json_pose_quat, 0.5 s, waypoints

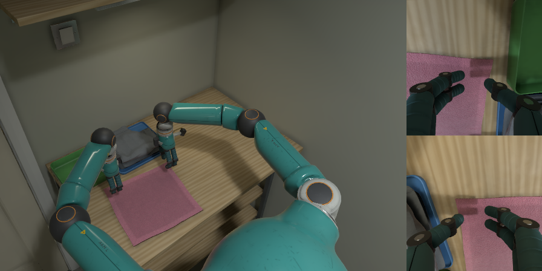R 634 -114 862, -1 -1 -100, -100 8 1, 31, tips 0 -25 146, 12 24 147, -12 24 147. L 645 109 868, 8 -1 -100, 99 -6 8, 29, tips 0 24 146, 12 -22 147, -12 -23 147. Base. Camera -142 356 1820, 57 -47 -67, -61 -79 4
{"right": {"position": [0.634, -0.114, 0.862], "rotation": [0.006, 0.678, -0.735, 0.000], "gripper": 0.031, "thumb": [0.000, -0.025, 0.146], "index": [0.012, 0.024, 0.147], "middle": [-0.012, 0.024, 0.147]}, "left": {"position": [0.645, 0.109, 0.868], "rotation": [0.033, 0.727, 0.685, 0.025], "gripper": 0.029, "thumb": [0.000, 0.024, 0.146], "index": [0.012, -0.022, 0.147], "middle": [-0.012, -0.023, 0.147]}, "base": [0.000, 0.000, 0.000]}

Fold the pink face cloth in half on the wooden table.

{"right": {"position": [0.638, -0.111, 0.844], "rotation": [0.016, 0.679, -0.734, -0.009], "gripper": 0.032, "index": [0.012, 0.023, 0.147]}, "left": {"position": [0.657, 0.119, 0.842], "rotation": [-0.015, 0.734, 0.679, -0.009], "gripper": 0.030, "index": [0.012, -0.023, 0.147]}}
